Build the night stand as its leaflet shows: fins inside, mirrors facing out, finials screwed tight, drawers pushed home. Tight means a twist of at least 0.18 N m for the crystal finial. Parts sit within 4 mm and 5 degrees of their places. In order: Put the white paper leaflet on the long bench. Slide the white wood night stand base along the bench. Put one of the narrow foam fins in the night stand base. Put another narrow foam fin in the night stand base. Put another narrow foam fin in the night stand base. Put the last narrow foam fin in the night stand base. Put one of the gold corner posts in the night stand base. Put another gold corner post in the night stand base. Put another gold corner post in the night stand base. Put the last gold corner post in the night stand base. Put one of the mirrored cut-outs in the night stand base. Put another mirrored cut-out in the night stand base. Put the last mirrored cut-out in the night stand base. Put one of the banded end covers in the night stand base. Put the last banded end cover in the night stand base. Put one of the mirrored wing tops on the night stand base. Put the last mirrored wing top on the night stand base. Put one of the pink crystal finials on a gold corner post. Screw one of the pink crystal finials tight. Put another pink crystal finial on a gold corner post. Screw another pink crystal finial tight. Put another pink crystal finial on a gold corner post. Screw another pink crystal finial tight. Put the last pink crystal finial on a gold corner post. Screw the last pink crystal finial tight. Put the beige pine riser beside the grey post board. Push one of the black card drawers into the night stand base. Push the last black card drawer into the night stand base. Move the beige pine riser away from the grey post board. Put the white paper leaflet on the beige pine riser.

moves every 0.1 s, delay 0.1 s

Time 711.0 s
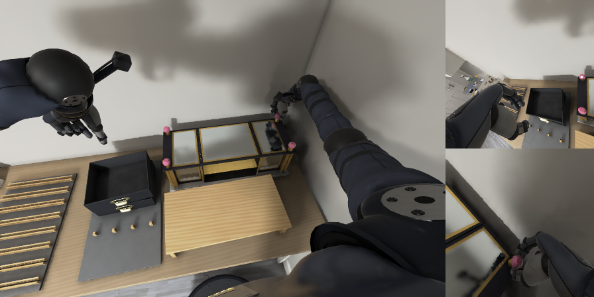C552 R563657420505599490461511591024t515528624i523567625m506566624r490540565l478539559e574595326 L426589329500600500582500443029t515475624i524432625m507431625r490460566l479461560e384540264 E475552

Rt500502500i500498500m500500499r500500501l501500501
Rt501515495i499492498m500495497r500501498l501500498
Rt502517495i499491498m500493497r500500497
R500500500500502500500t502519493i499491497m500492497r500500497l501500497
R500500500501505500500t502520493i499490497m500492497r500500497l501500497
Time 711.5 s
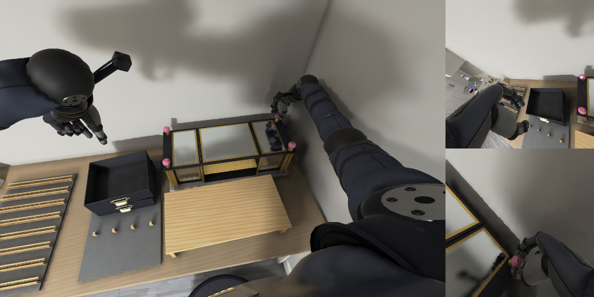C552 R563657420505599490461511592021t515530624i523566625m506565624r490540564l479539558e574595326 L426588329500600500582500443029t515475624i524432625m507431625r490460566l479461560e384540264 E475552

R500500500501511500500t502522493i499489497m499490497r500500497
R500499500500518500500i499489497r500500497l500500498
R500500500500523500500t504523492m499489496r500500497l500500498
R500500501500527500500t506525491i498488497m500487495l500500498
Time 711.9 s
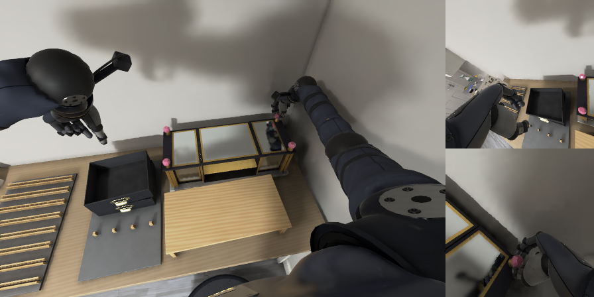C552 R563657420503599490480510597020t512530624i524565625m506565625r490540561l479539555e575599323 L426588329500600500582500443029t515475624i524432625m507431625r490460566l479461560e384540264 E475552

R501500501500529500500t509527489i498488496m500486494r500501497l500501498
R501500500500532500500t511527489l500501498
R500500500500529500500t513526491i497490497m499487495
R500499500500522500500t515524491r500501499l500501499
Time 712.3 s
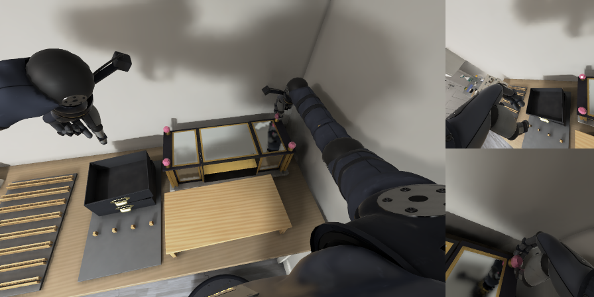C552 R563657420499600490517510598018t507532623i525563625m507565624r490541558l479540552e573601322 L426588329500600500582500443029t515475624i524432625m507431625r490460566l479461560e384540264 E475552

R500499500500514500500t518523492i497492497m499488495
Rt519521493i497493498r499501499l500501499
Rt520520493i497494498m499489495r499501499
Rt518519494m499489496
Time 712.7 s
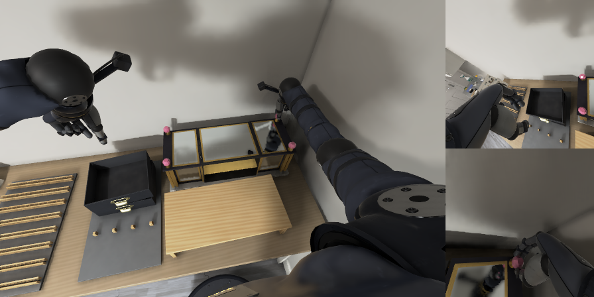C552 R562657420496600491537510592019t508531623i525563625m507565625r490542556l478541551e571601322 L426589329500600500582500443029t515475624i524432625m507431625r490460566l479461560e384540264 E475552

Rt516519494i497494498r500501499
R502500500499503500500m499489496
R502500500499506500500
R502500500500508500500
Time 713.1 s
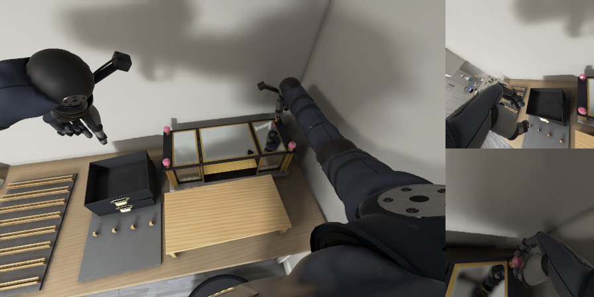C552 R562657420496599491539510592019t510530624i524563625m506566625r490543556l478542551e570601323 L426589329500600500582500443029t515475624i524432625m507431625r490460566l479461560e384540264 E475552

R502500500500508500500
R502500500500507500500t516521493i497493498
hold
hold
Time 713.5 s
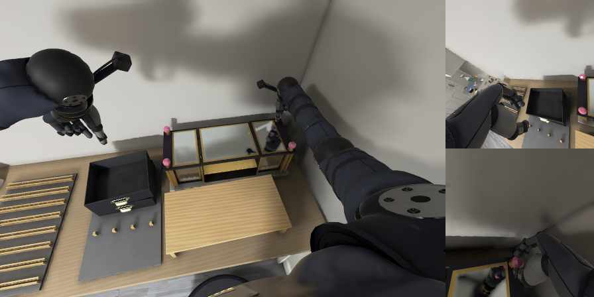C552 R563657420495600491547510588020t513530624i523565625m506564624r490543556l478542551e569601323 L426589329500600500582500443029t515475624i524432625m507431625r490460566l479461560e384540264 E475552

hold
R497500501i498490497m500495498
Rt506511497i499495499m500498499
Rt499500500i500499500m500501500
